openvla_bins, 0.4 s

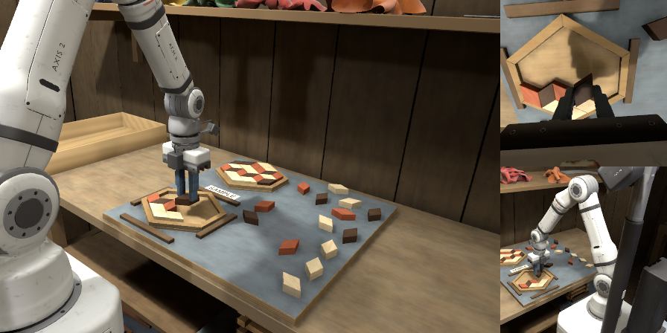R -152 65 934, -4 92 38, 81 25 -53, 29. Base. Camera 495, 4 -93 -37

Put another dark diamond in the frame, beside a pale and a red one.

118 133 124 128 132 128 0 128 128 128
